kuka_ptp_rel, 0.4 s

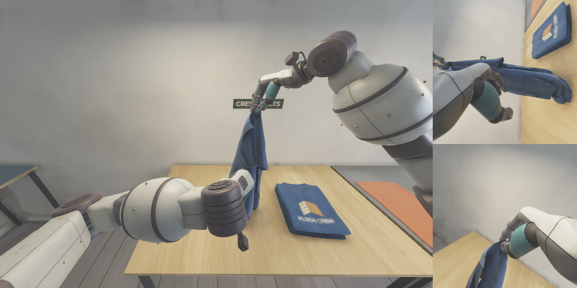R joints 82 47 -38 112 69 -82 42, 678 -156 627, 18 32 -93, 93 25 27, 0, tips 21 52 151, 31 68 155, 6 67 152. L joints 70 26 -73 139 10 -101 22, 527 -45 378, 64 32 -70, -61 77 -20, 46, tips 22 -26 153, 30 -92 154, 6 -92 154. Torso joints 561. Base. Head 0 28. Camera 129 0 770, 88 0 -47, 0 -100 0

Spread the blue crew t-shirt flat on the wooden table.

L: PTP_REL {A1 1.78, A2 -6.12, A3 -9.90, A4 -4.32, A5 -11.04, A6 -3.62, A7 -4.05}
L: GRIP(49.0)
L: SET_index({index_x 0.0, index_y 0.9, index_z -0.1})
L: SET_middle({middle_x 0.0, middle_y 1.0, middle_z -0.1})
